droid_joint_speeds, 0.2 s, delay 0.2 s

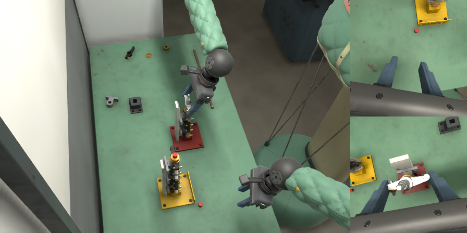R joints 86 30 -109 122 48 -78 -77, 657 -8 983, 45 -1 -89, -4 -100 0, 73. L joints 100 74 -134 133 43 -47 -123, 565 349 940, 39 -15 -91, -35 -94 0, 40. Torso joints 819. Base. Camera 856 728 1981, -12 -56 -82, -98 20 0

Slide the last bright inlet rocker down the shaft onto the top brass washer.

[0.00, 0.00, 0.02, -0.03, 0.11, 0.03, -0.06, 0.22, 0.00, 0.00, 0.00, 0.00, 0.00, 0.00, 0.00, 0.64, -0.001, 0.000, 0.000, 0.00]
